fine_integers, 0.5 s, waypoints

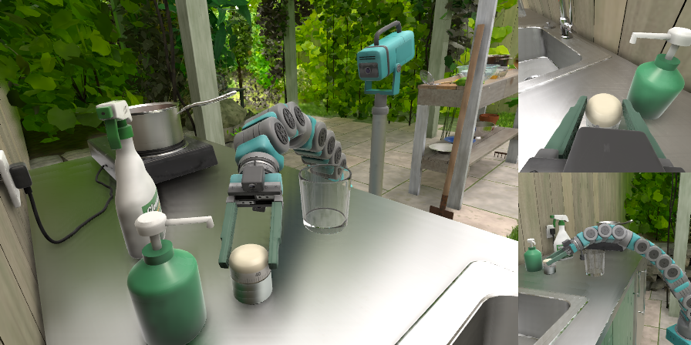R 795 -256 968, 90 -5 -43, -5 -100 0, 54. Camera 1133 -195 1222, -93 -10 -36, -8 99 -8
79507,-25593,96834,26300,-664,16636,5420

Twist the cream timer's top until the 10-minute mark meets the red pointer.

79580,-25624,96007,25451,-2965,15910,4495
